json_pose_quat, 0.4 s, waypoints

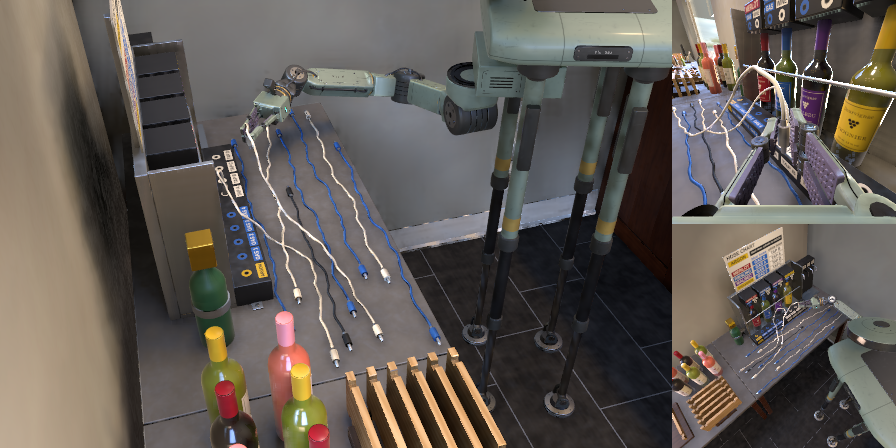R 794 60 951, 33 93 -14, 94 -34 1, 14. Base. Camera 381 1640 1924, 10 -78 -62, -99 -10 -3
{"arm": {"position": [0.794, 0.060, 0.951], "rotation": [0.375, -0.617, -0.437, -0.536], "gripper": 0.014}, "base": [0.000, 0.000, 0.000]}

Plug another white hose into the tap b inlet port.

{"arm": {"position": [0.816, 0.108, 0.916], "rotation": [0.324, -0.639, -0.342, -0.608], "gripper": 0.000}}
